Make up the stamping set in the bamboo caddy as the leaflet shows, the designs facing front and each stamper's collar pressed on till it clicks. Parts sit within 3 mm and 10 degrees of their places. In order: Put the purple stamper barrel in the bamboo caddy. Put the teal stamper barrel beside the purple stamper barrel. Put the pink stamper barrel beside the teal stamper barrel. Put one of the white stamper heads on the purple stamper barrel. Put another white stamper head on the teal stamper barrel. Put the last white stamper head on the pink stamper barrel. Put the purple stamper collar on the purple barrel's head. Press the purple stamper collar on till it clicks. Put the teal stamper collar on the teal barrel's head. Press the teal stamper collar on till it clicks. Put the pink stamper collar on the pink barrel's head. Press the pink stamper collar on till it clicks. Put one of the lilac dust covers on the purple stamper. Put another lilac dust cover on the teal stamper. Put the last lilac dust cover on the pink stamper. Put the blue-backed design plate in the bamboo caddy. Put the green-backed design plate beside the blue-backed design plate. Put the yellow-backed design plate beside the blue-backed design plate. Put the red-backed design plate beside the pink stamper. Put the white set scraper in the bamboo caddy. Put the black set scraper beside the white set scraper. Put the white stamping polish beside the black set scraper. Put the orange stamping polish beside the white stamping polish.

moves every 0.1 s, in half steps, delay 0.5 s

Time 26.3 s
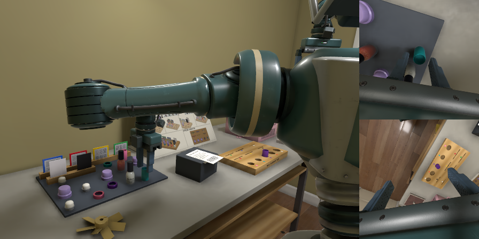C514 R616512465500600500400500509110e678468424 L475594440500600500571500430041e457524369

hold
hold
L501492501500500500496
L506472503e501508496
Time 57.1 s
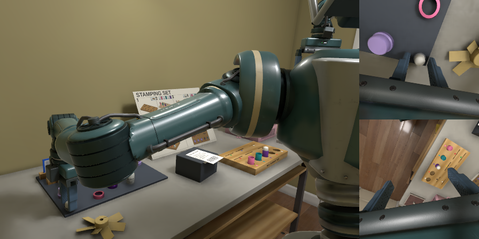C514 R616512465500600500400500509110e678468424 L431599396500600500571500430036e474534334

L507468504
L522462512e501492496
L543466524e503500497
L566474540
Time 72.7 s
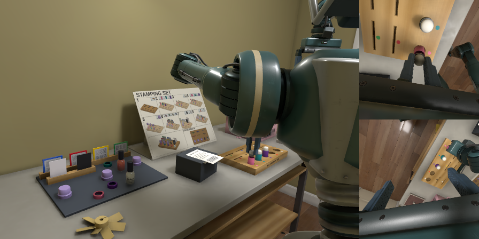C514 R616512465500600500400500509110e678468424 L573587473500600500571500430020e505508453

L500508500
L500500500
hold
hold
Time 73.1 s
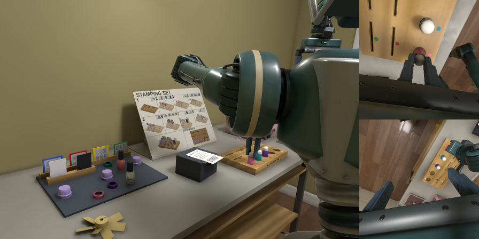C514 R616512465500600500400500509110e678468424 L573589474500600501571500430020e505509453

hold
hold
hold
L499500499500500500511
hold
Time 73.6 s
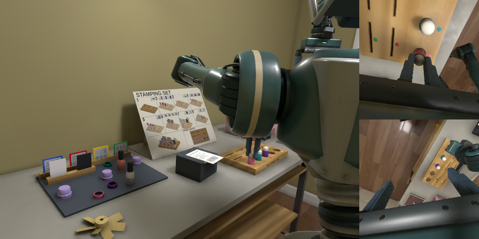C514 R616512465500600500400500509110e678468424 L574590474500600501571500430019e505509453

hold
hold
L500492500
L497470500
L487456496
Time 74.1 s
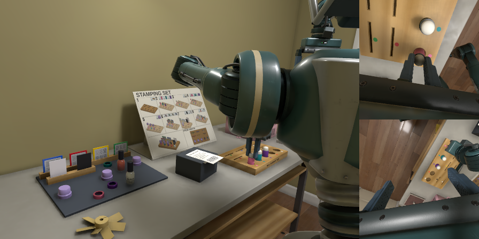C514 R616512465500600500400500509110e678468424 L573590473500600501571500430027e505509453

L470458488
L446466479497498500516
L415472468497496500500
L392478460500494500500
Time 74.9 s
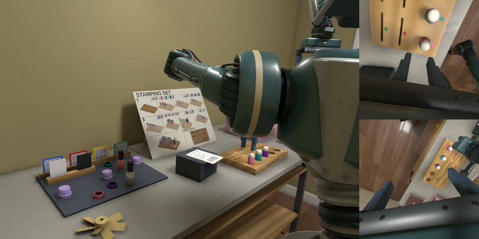C514 R616512465500600500400500509110e678468424 L564579470500600500572500430041e492504445

L374500453499488501500
L377502453500486503500
L375502452500486503500
L374502453499486501500
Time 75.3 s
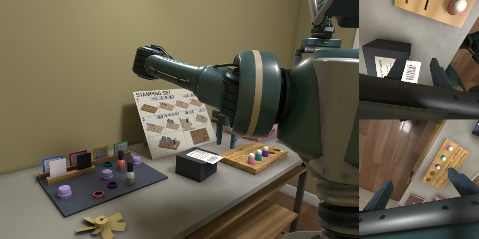C514 R616512465500600500400500509110e678468424 L539576460500600500576500435046e470506424

L374504453499486501500e494554369
L375506452499486501500e507554378
L374504453499488501500e516546395
L374504453499490501500e521534413
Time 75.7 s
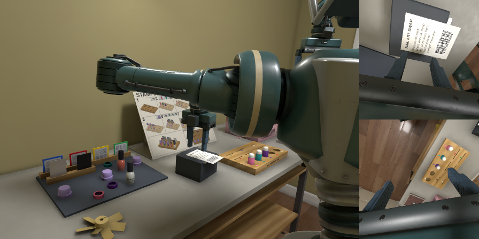C514 R616512465500600500400500509110e678468424 L512576450500600500582500443046e457516393

L375504455499490501500e520522431
L388508459499492501500e517512450
L414514466e513508466
L435528475500498503500e509506478
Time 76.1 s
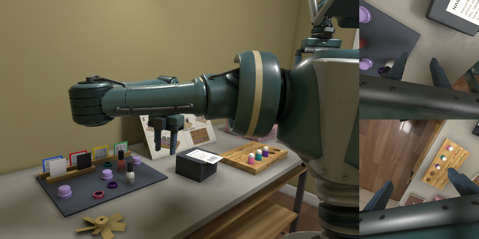C514 R616512465500600500400500509110e678468424 L485577439501600500588499452046e458528367

L456556486e505502488
L469572490e504504493
L481568494e503504497
L491550497e500504503
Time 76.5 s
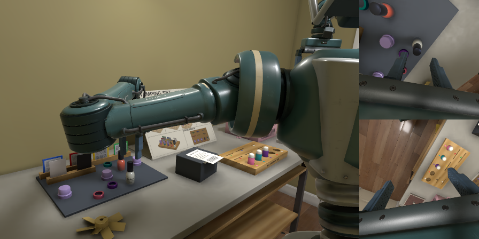C514 R616512465500600500400500509110e678468424 L463578431501600500590499457046e461531356

L499522499
L500504500
hold
hold
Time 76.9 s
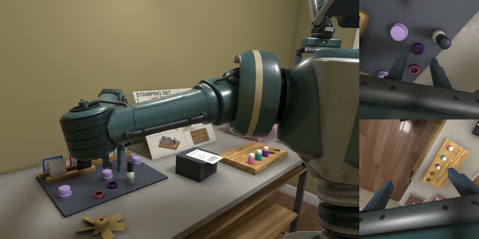C514 R616512465500600500400500509110e678468424 L451590427500600500591500458046e463532352

L504512504
L507522504
L503524503
L501522501
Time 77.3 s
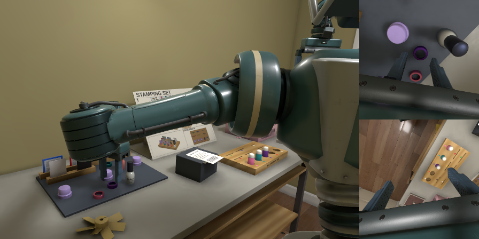C514 R616512465500600500400500509110e678468424 L451595426500600500591500458046e463533352

L500516500
L500508500500500500472
hold
hold
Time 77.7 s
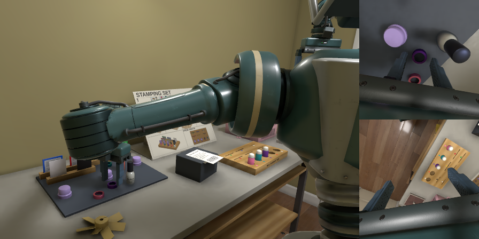C514 R616512465500600500400500509110e678468424 L452599427500600500591500458046e463532353

L500500500
hold
hold
L500496500
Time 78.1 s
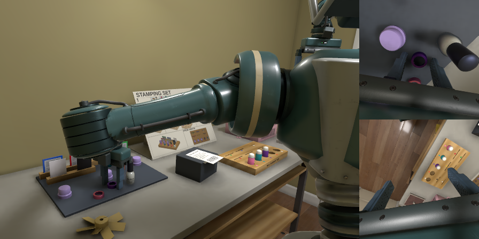C514 R616512465500600500400500509110e678468424 L452601427500600500591500458042e462532354

L501476501e503506497
L504448501e503502494
L513422504e500494497
L523406508e496492507
L530418515e493494516
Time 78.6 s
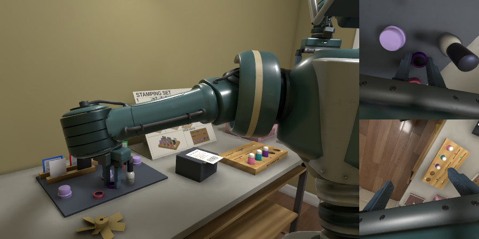C514 R616512465500600500400500509110e678468424 L452601427500600500591500458030e462532354

L537442519e491494522
L558468529e488494530
L579486538500504500500
L601492547500506500500
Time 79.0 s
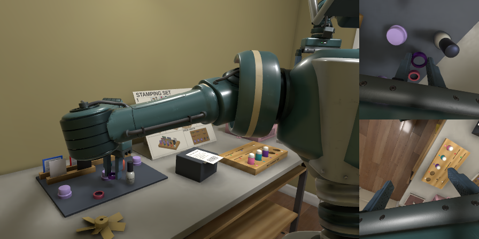C514 R616512465500600500400500509110e678468424 L454588428500600500591500458030e463532353

L612496553499506499500
L617498557501508499500
L619498557501510499500
L622496557500510497500
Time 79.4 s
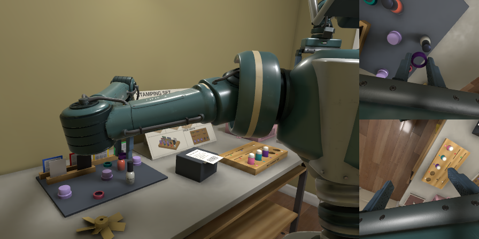C514 R616512465500600500400500509110e678468424 L464577433500600500591500457030e460530360

L619496557501510499500
L619498557501512499500e530446632
L618498558501512499500e544444631
L618498558501510499500e560454630
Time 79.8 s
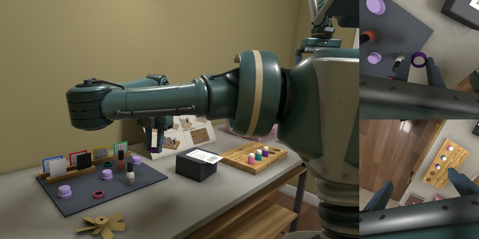C514 R616512465500600500400500509110e678468424 L489576445499600500588501452030e456521381

L619500557500512497500e572466622
L619500557500512497500e586472613
L618502558501510499500e594478601
L619506557501510499500
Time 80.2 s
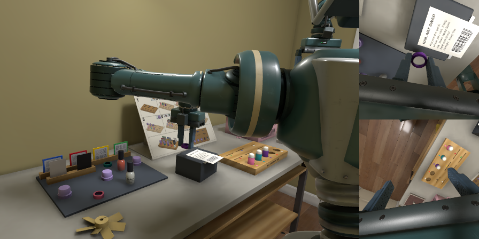C514 R616512465500600500400500509110e677468424 L515575457499600500584500445030e462509410

L619508557501510499500
L617510557501510499500
L617510557501508499500
L617510557501508499500
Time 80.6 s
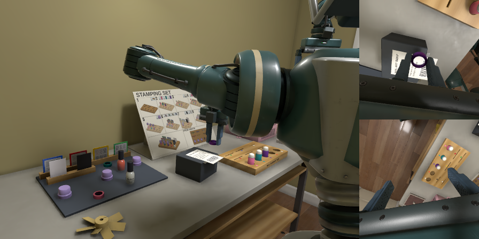C514 R616512465500600500400500509110e678468424 L541575469499600499579500438030e480503436

L614510557501506499500
L595512548501504499500
L575516537
L546524527
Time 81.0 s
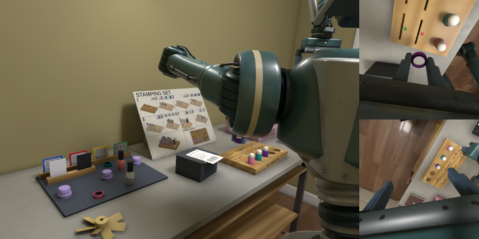C514 R616512465500600500400500509110e678468424 L567578481499600499574500433030e504504452

L523530516
L506522508
hold
L499500501
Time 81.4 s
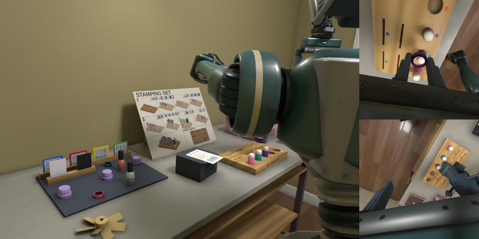C514 R616512465500600500400500509110e678468424 L590580492500600499571499430030e527509458

hold
hold
L499502501
L499506501
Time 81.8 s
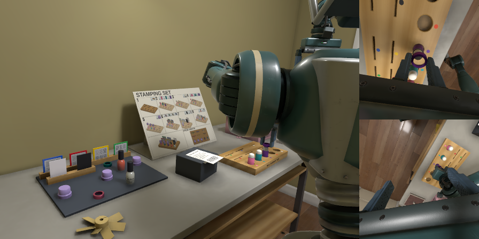C514 R616512465500600500400500509110e678468424 L595585495500600499571500430030e531512458

L499510501
L499510501
L500510500
L500510500
L500508500
L500508500
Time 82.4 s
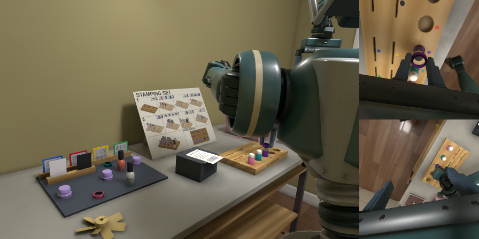C514 R616512465500600500400500509110e678468424 L595586495500600500571500430030e531513458

L500508500
L501506501
L500508500
L500510500
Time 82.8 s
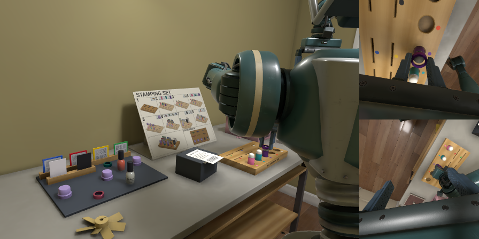C514 R616512465500600500400500509110e678468424 L594588495500600499571500430030e532514458

L500510500
L500510500
L500510500
L500500500
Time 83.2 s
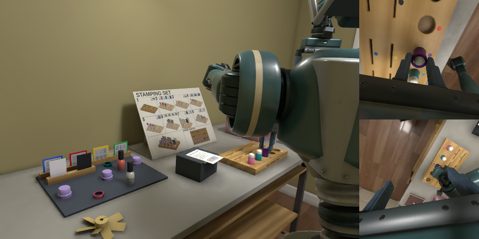C514 R616512465500600500400500509110e678468424 L595590495500600500571500430030e532515458

hold
hold
hold
hold
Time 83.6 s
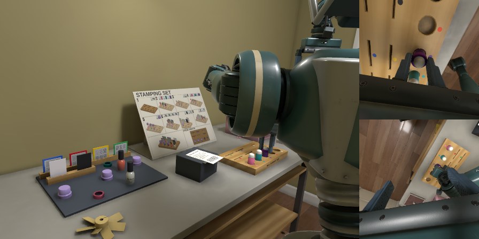C514 R616512465500600500400500509110e678468424 L595591495500600500571500430030e532515459

hold
L500500500500500500510
L499500499500500500509
hold
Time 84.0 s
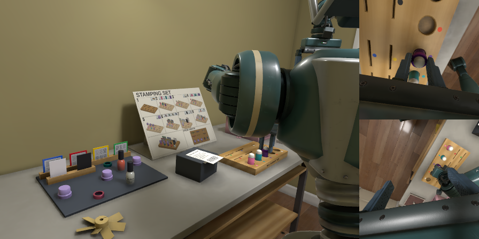C514 R616512465500600500400500509110e678468424 L595591495500600500571500430030e532515459

hold
hold
L501490501
L501478501
L500482500
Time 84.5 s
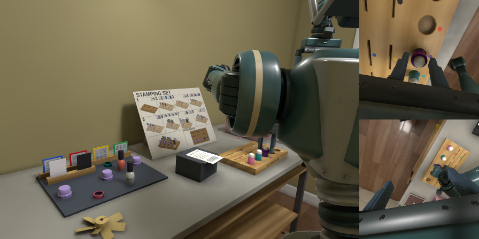C514 R616512465500600500400500509110e678468424 L594591495500600500571500430039e532515459

hold
hold
L500500500500500500483
hold
hold
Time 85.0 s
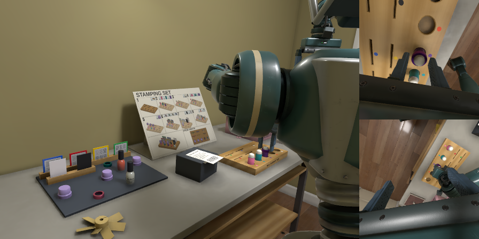C514 R616512465500600500400500509110e678468424 L595588495500600500571500430039e532514458

hold
L500504500
L500512500
L500518500
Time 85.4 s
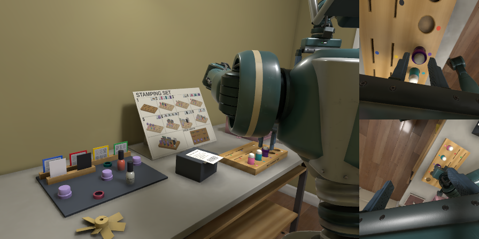C514 R616512465500600500400500509110e678468424 L594588495500600500571500430029e532514458

L500518500
L499522499
L499526499
L499528499
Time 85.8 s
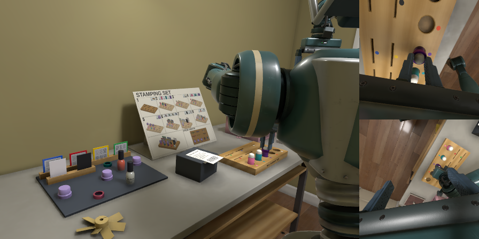C514 R616512465500600500400500509110e678468424 L594589495500600500571500430022e532514458

hold
hold
L497502497
L494478495
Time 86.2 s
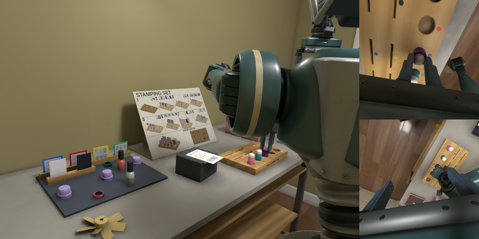C514 R616512464500600500400500509110e678468424 L595589495500600500571500430022e532515459

L484458493
L470454488501500499525
L441470478500496500500
L413482468500492500500
L390488460500486500500
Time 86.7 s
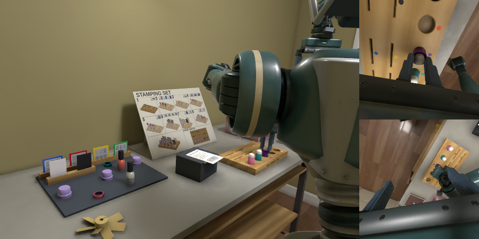C514 R616512465500600500400500509110e678468424 L594588495500600499571500430022e531514458

L380488456500480500500
L374488456499474501500e385482447
L373488458499472501500e386484435
L371488459499470501500e394492426
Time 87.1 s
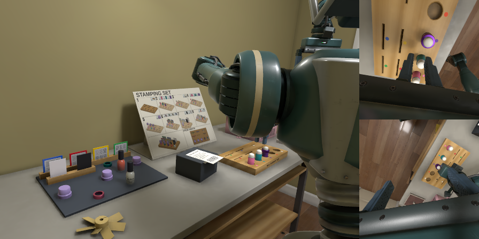C514 R616512465500600500400500509110e678468424 L581581490500600500573500432022e516508456

L374492459499468501500
L371496459499464501500
L368498462500464500500
L367500464499464501500
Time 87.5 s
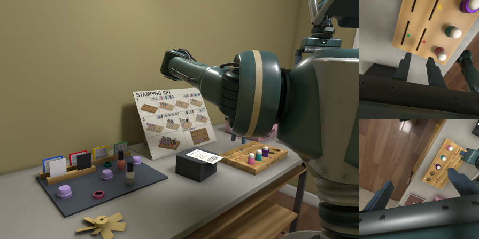C514 R616512465500600500400500509110e678468424 L554578480500600501584500446041e490504444

L371500465499464501500
L369502468499464501500
L367502469499464501500
L367502472499466501500
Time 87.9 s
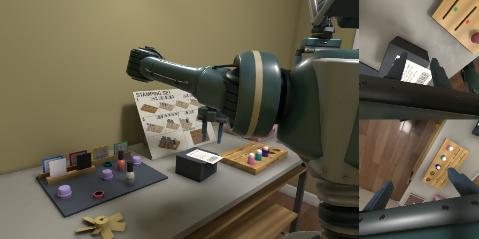C514 R616512465500600500400500509110e678468424 L526576471501600501595500470047e469507423

L368502478499468501500
L366504482500468500500
L369506488500470500500
L370504496499474501500
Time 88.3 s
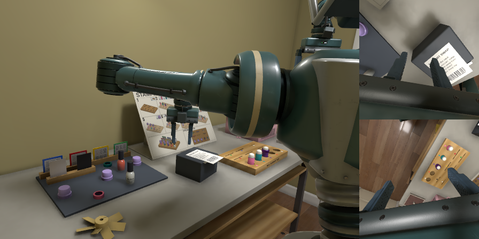C514 R616512465500600500400500509110e678468424 L498576464500600500600500497047e458514400

L374504503499478501500
L391510511500484503500
L417518518501490501500
L440542523
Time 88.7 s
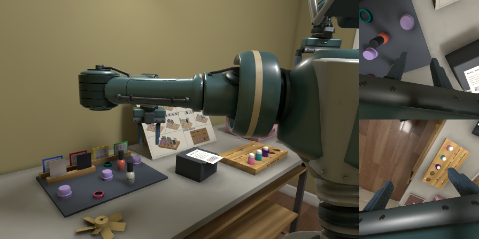C514 R616512465500600500400500509110e678468424 L469577459501600500598499521047e456519385

L457564523
L472566518
L483556512
L493532507
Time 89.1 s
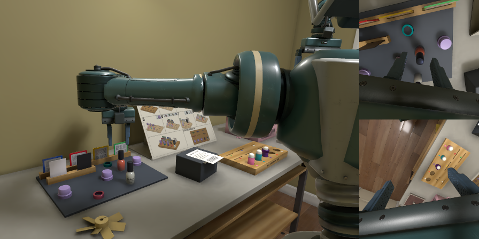C514 R616512465500600500400500509110e678468424 L447579460501600500594500533047e456519385

hold
hold
hold
hold
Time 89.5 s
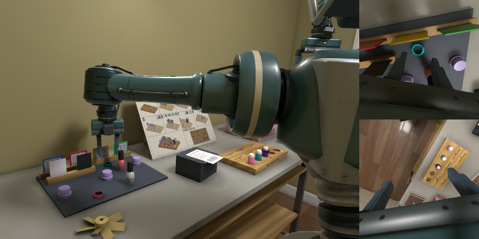C514 R616512465500600500400500509110e678468424 L437593464501600500594500534047e457518394

L499514499
L497528500
L497534500
L500528500
L500518500
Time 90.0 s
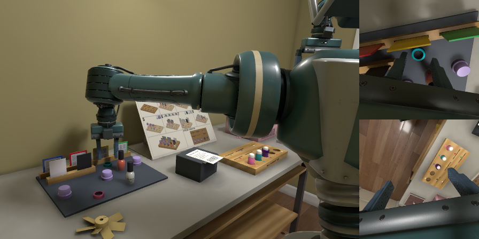C514 R616512465500600500400500509110e678468424 L437594465500600500594500534047e457518395

L500508500500500500472
hold
hold
hold
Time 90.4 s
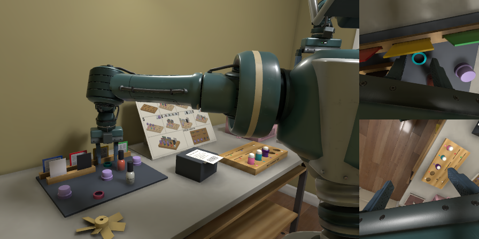C514 R616512465500600500400500509110e678468424 L437600465500600500594500534047e458518397

hold
hold
L500496500
L503476500
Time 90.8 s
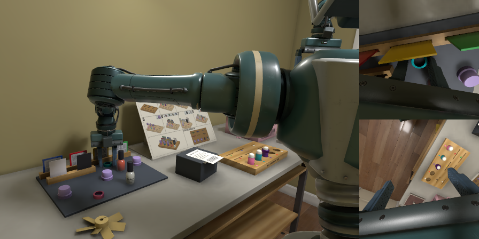C514 R616512465500600500400500509110e678468424 L437601465500600500594500534031e458518398

L506454500
L518442501
L537438504
L565438509499504501500
L588436511500510500500
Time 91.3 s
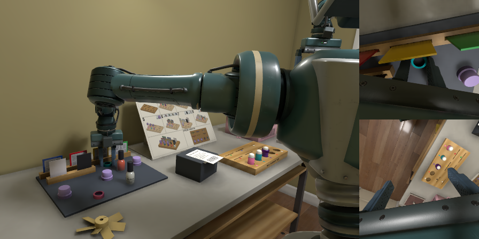C514 R616512465500600500400500509110e678468424 L437600465500600500594500534030e457518397

L595442512499514499500
L595456512499516499500
L604476515499522499500
L615492517499528499500
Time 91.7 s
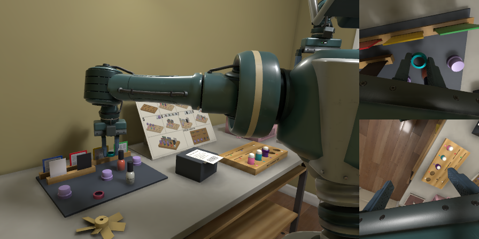C514 R616512465500600500400500509110e678468424 L443588465500600500594500534030e457517392

L624498517500532500500
Re500500500 L627498517500534500500e513486553
L627498517499534499500e519480562
L627496517501536499500
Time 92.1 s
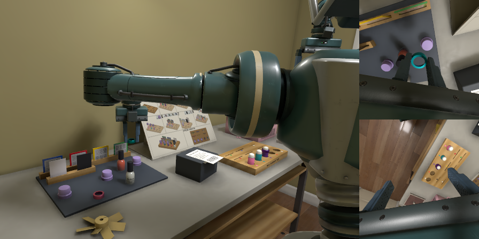C514 R616512465500600500400500509110e678468424 L464576468500600500597500523030e457516394

L625500515501538499500
L627500517499538499500
L628500518499538499500
L629500517501538499500e564482587
